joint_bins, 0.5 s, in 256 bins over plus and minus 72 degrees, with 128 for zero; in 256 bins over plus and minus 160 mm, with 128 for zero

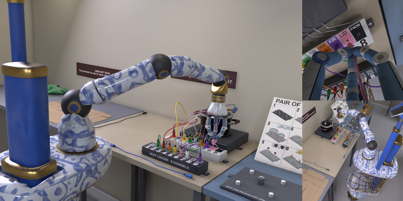R joints 57 59 38 57 -39 79 137, 496 -402 103, -13 -5 -99, -93 -35 14, 2, tips 0 -10 146, 8 3 147, -8 4 146. Torso joints 561. Base. Camera -822 -814 590, 84 48 -24, 50 -87 4

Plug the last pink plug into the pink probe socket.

127 129 128 127 128 128 128 1 128 128 128 128 128 128 128 128 128 128 128 128 128
